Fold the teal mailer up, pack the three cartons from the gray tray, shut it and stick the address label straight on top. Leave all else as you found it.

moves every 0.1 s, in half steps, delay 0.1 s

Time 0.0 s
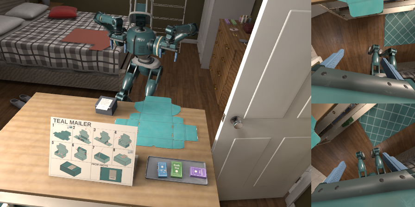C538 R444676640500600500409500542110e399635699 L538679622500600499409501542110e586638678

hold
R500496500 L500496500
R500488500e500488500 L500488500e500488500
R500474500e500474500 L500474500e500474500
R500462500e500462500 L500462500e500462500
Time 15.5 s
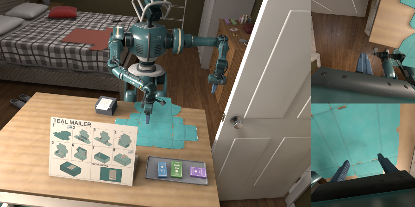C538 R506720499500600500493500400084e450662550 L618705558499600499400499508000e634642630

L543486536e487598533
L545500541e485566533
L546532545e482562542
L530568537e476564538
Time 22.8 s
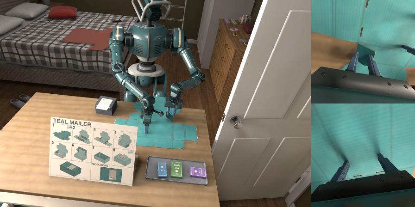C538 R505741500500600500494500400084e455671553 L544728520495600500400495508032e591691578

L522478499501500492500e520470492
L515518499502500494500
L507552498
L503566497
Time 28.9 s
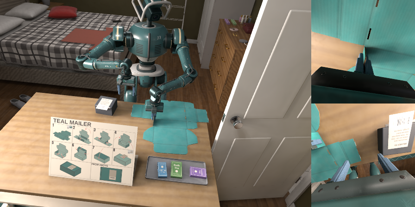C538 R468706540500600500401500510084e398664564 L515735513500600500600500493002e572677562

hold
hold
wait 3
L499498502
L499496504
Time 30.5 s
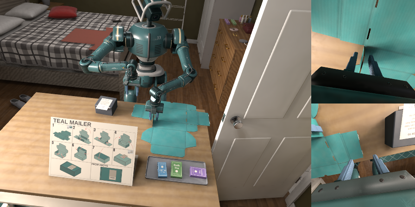C538 R479712549500600500401500510053e404669562 L515735512500600500599500489037e571676562

R574542567500500500460 L502434507500496500540
R569538563500498500461e566530484 L509416511500488500534
R554530548 L530436518500468500500
R536520531 L552472528502448501500e558496515
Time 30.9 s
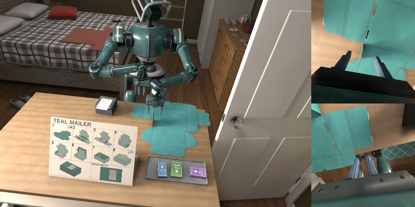C538 R494721563499600500400499510017e418676558 L516721514500600499600500495073e574672561

R518510515 L565496532503436499500
L567502533501434498500
L565502532501432498500
L565502532502432501500
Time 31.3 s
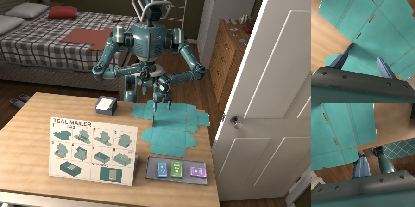C538 R497723566500600500400500510000e423678557 L531719521500600500589500545084e590673567

L567502533502432501500
L567502533501434498500
L567502533501434498500
L565502532500432500500
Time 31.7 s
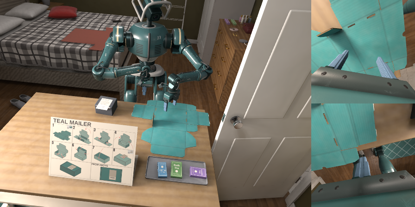C538 R497723566500600500400500510000e423678557 L543719527500600500563500578084e599675574

L565502532502434501500
L562500529503438499500
L547500522503452499500
L531500515500468500500
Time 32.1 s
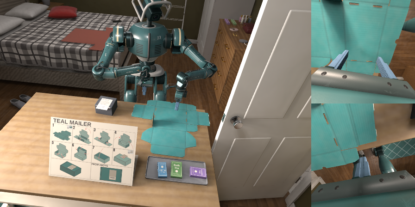C538 R497723566500600500400500510000e423678557 L556720534500600500521500598084e610676583

L515502507500484500500
hold
L500500500
hold
R500502500 L500502500
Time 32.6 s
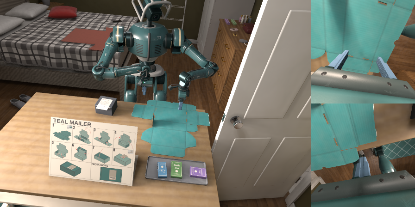C538 R497723566500600500400500510000e423678557 L559720535500600500511500599084e613676587

R500518500 L500514500
R502538501 L501532498
R503568503 L503560497
R505588504 L504582495
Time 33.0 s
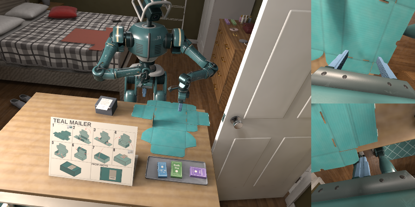C538 R497730566500600500400500510000e423682559 L559726535500600500511500599084e612678588

R506578502 L504582495
R504550499 L501570496
R503526499 L501550498e495510503
R502514501 L500534500
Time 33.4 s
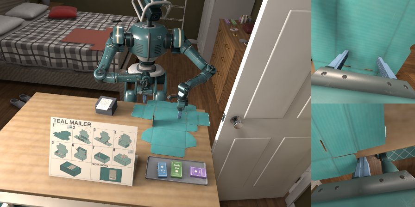C538 R498742566500600500400500510000e423686562 L559740534500600500512500599084e611682589

L502522501
L502526501
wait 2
R502506501 L502528501
R502504501 L502532501
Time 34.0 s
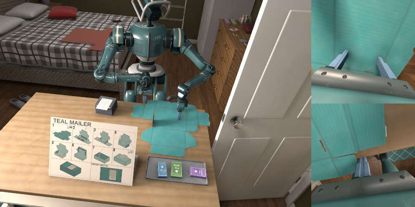C538 R498742566500600499400500510000e423687562 L559741534500600499512501599084e611682589

R506504500 L502534501
R509504499 L502536501
R517504499
R522504497
R522504497
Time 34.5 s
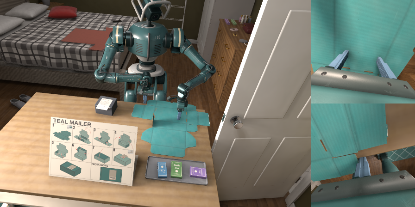C538 R499742566499600499401499510000e425687562 L559741534500600499512501599084e610682589

R518504496
hold
hold
R512502496501500496500
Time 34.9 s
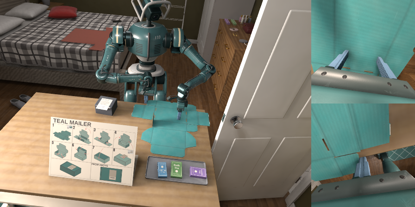C538 R501742566498600499401499510000e427687561 L559741534500600499512501599084e610682589

R512500496
R514494496
R516484495
R520470496499500489500e499486491
R525458494499500483500
R539450492499500477500
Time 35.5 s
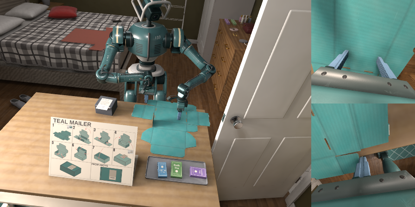C538 R502739566500600499401500511000e427686560 L560741534500600499512501599084e610682589

R558448490498500474500
R578462488498500480500
R591486486498500487500
R589510488499500496500
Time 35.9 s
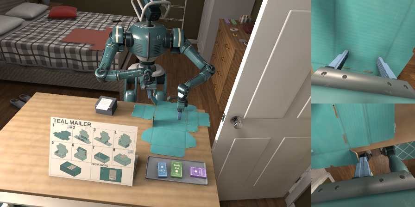C538 R510729565514599498401514511000e429684559 L560741533501600499512501599084e610682589

R578520488501500503500
R565538490501500509500
R549550491502500511500
R529550495501500509500
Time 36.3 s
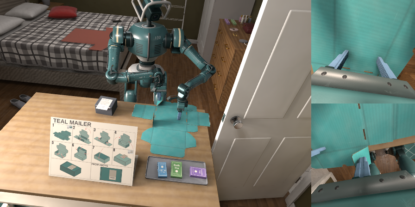C538 R527733563512599498401512510000e446686558 L560741533500600499512501599084e610682589

R514540496500498506500e523504506
R506526496e508500501
R503514497502500501500
hold
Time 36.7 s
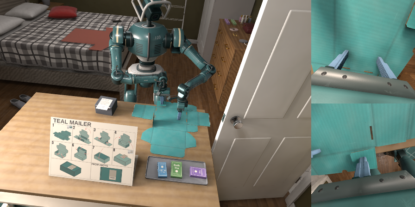C538 R531740563507600498401507510000e452687559 L560741533500600499512501599084e610682589

R501514496
hold
hold
R495500496500500500540 L499518504502500501460
R484482497500498500540 L499494502502500501460
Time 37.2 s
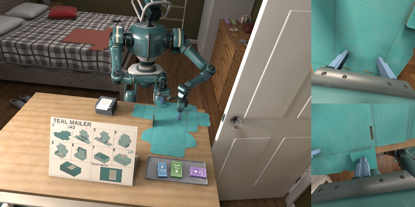C538 R531740563507600499401507510000e452687559 L560741533500600499512501599084e610683589

R475454494500490500540 L500450500502502501460
R470434488499476502540 L501406496500498500460
R485442476499452502540 L511396485500480500460
R503466461499432504540 L523420476500458500460
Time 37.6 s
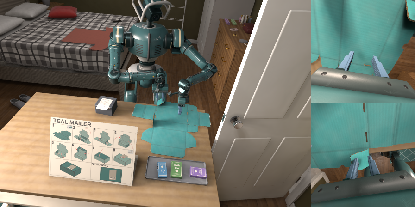C538 R526730561507600499400507497033e448683557 L560728533500600500511500599050e612679588

R513478454499422504540 L536452468500436500460
R513480454497420503538 L542476463500422500463
R513480454497420503500 L544490462500416500500
R513480454497420503500e523458489 L544492462500414500500
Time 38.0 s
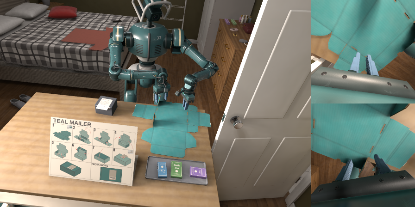C538 R528725552504600501416504445069e450675553 L567719526500600500464500593014e612675586

R513480454497420503500 L546494463501414498500
R513482454497420503500 L545492460501414498500
R513490456497424503500 L545494460500416500500
R513504460497432503500 L548500457500422500500
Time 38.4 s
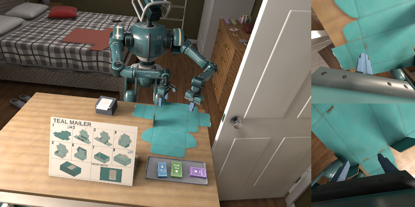C538 R531721542501600501460501409084e455667551 L577717518500600500416500554000e611675585

R510544472499454502500 L554518446500436500500e484494478
R504582487500476500500 L556540434501454498500e472494470
R499596496500490500500 L551564435499476497500
R501584498 L539584446498492499500
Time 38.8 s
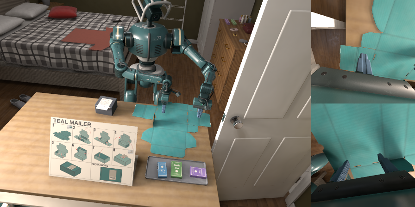C538 R532732537500600500487500401084e459669553 L588722507500600501401499515000e607674580

R500566500 L521592469
R500546500 L504588489
R498530499 L496560499
R498534499 L496534499
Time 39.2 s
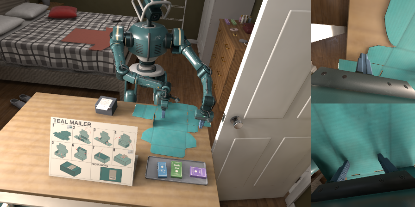C538 R533741537500600500488500401084e461674555 L591739501500600500401500513000e600678576

R498536499 L497514497
L492508499
L487504500
L481504500
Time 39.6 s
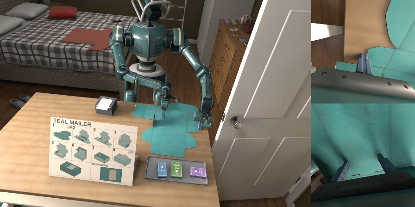C538 R533741537500600500488500401084e461675555 L591741501501600499401501513000e599680576

L477504501
L474504502
hold
hold
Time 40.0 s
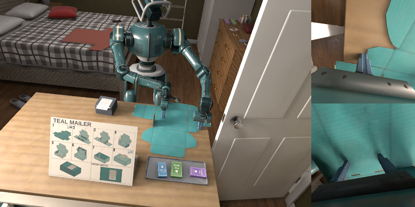C538 R533741537500600500488500401084e461675555 L591741502503600499401503513000e599680576

L478504501
L478502501
L481498500
L484494499
L484488499
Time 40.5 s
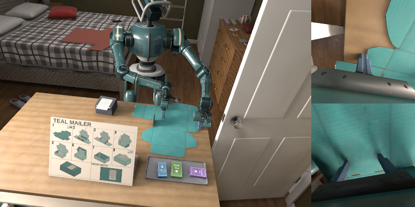C538 R533741537500600500488500401084e461675555 L591741502503600499401503513000e599680576

L481480500503502509500
L475468500505502516500
L466460501505502523500
L448460504504502525500
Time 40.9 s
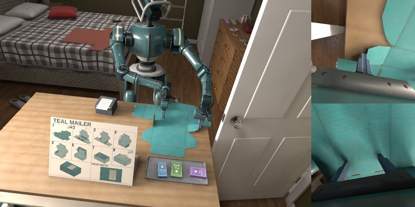C538 R533741537500600500488500401084e461675555 L590736502499600500401499513000e600678576

L430466506505502523500
L415484509505502516500
L419500509503502509500e490510499
L427516509499500502500
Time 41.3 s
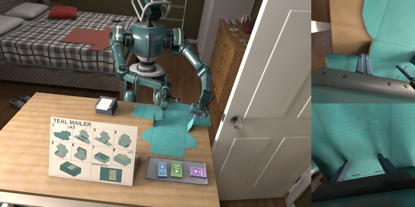C538 R533741537500600500488500401084e461675555 L577728503486599502402486514000e599678576

L434530507499500496500
L446544505499500489500
L463552502500500487500
L479548499499500491500
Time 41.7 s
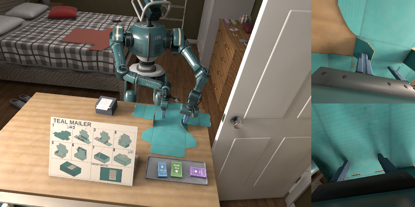C538 R533741537500600500488500401084e461675555 L564733505489599501402489514000e596682575

L490538499
L496524499
L501516498
hold
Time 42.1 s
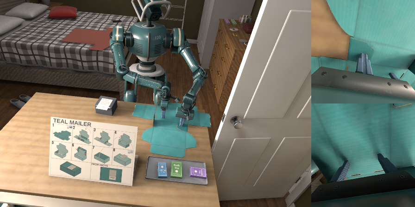C538 R533741537500600500488500401084e461675555 L560739506493600500401493514000e593684575

hold
L501514498503500499500
hold
hold
L509500497
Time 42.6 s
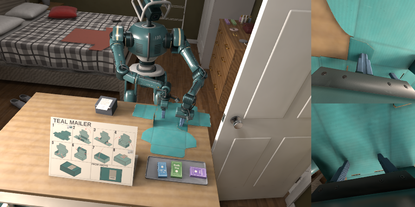C538 R533741537500600500488500401084e461675555 L560739506494600501401494514000e593684575

L519482494
L537450491
L549424491499500497500
L559416499498502493500
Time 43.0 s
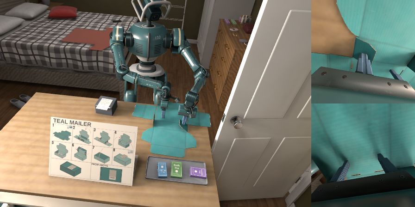C538 R533741537500600500488500401084e461675555 L567730505494600500401494514000e597680575

L563424513499500489500
L564458543501500492500
L560494573501500496500e573496565
L558516589
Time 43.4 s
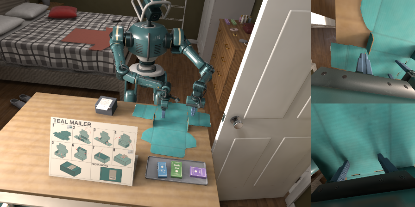C538 R533741537500600500488500401084e461675555 L578719512500600499401500514000e604676578

L555520593
L555522593
L555522593
L555520593
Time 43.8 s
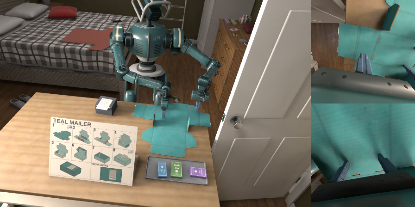C538 R533741537500600500488500401084e461675555 L589722532500600499401500514000e620676597

L552524589
L544544576
L533564558
L517576531
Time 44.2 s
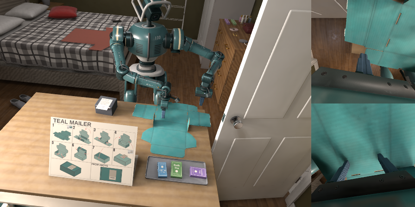C538 R533741537500600500488500401084e461675555 L599729549500600499401500514000e630668616

L503574509
L498552499
L499528497
L497510497
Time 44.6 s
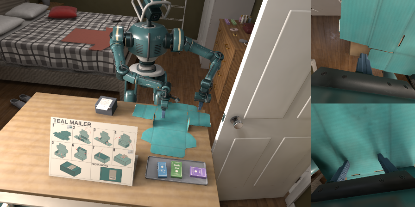C538 R533741537500600500488500401084e461675555 L600741552500600500401500514000e630670619

L492506497
L488504498
L485504499
L485502499
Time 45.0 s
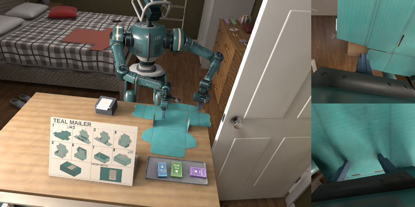C538 R533741537500600500488500401084e461675555 L598741553501600500401501514000e629671619

L483504501
L483504501
hold
hold
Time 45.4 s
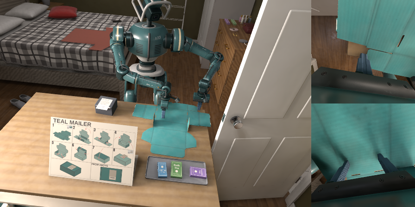C538 R533741537500600500488500401084e461675555 L598741553502600499401502513000e629671619

L484502499
L485498499
L485494499
L485488499
L482478498502500511500
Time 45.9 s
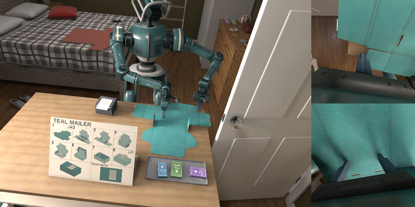C538 R533741537500600500488500401084e461675555 L598740553502600499401502514000e629671619

L475466500504500518500
L460456501504502525500
L444454504504502527500
L424468506503502522500
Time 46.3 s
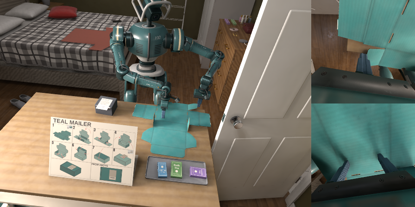C538 R533741537500600500488500401084e461675555 L595733553494600501401494513000e630668619

L411490508
L406518509e484532471
L422526507500500500500
L437538506500500494500
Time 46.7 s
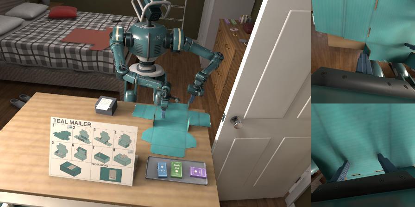C538 R533741537500600500488500401084e461675555 L579729555485599502402485514000e629671616

L452552505499500489500
L472552503499500489500
L487542500500500494500
L496526499
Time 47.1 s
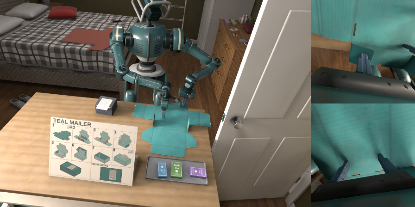C538 R533741537500600500488500401084e461675555 L568737557492600501401492514000e624679611

L501514498
hold
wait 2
L510496495
L521476494
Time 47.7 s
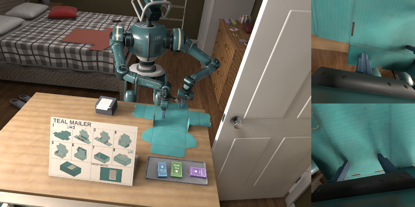C538 R533741537500600500488500401084e461675555 L568739557493600501401493514000e624680611

L539444490501500498500
L551420492499500496500
L553414505499500491500
L548426527499500489500
